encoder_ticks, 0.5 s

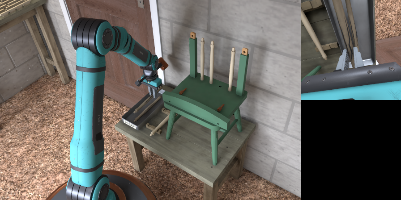R joints 4 24 116 0 40 17, 735 -44 103, 0 0 -100, 35 94 0, 16. Camera -439 -550 1242, 67 30 -68, 32 -94 -11
2090,2318,3363,2048,2506,2240,16

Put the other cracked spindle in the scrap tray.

2091,2375,3375,2048,2437,2239,0
